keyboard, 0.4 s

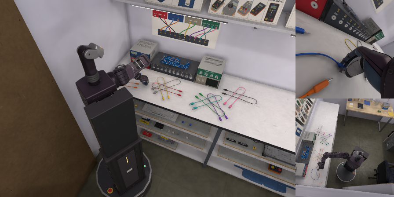R -67 1310 1310, 8 100 -1, 94 -7 34, 6, tips 12 30 104, 18 49 106, 4 49 105, -10 43 102, -23 45 92. Base. Camera 2125, -2 76 65, 100 3 0

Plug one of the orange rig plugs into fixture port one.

> f2 s1 x6 thumb 0 -4 3 index 0 1 1 middle 0 1 1 ring 0 -3 -1
